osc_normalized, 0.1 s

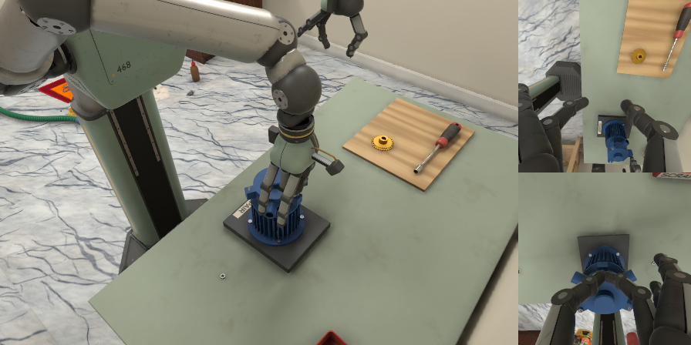R 574 -2 184, 2 1 -100, 4 -100 -1, 0, tips 0 -8 144, 23 78 145, 0 4 145, -23 78 145. L 432 342 292, 1 0 -100, 100 0 1, 47, tips 0 33 145, 23 -103 129, 0 -32 146, -23 -103 129. Base. Camera 869 -401 761, -48 49 -73, 75 66 -5

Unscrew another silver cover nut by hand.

[0.006, 0.000, 0.000, 0.000, -0.006, 0.332, 1.00, 0.000, 0.000, 0.000, 0.000, 0.000, 0.000, 0.000, 0.000, 0.000, 0.000, 0.000, 0.000, 0.000, 0.000, 0.000, 0.000, 0.000, 0.000, 0.24, 0.000, 0.000, 0.000, 0.000, 0.000, 0.000, 0.000, 0.000, 0.000, 0.000, 0.000, 0.000, 0.000, 0.000, 0.000]
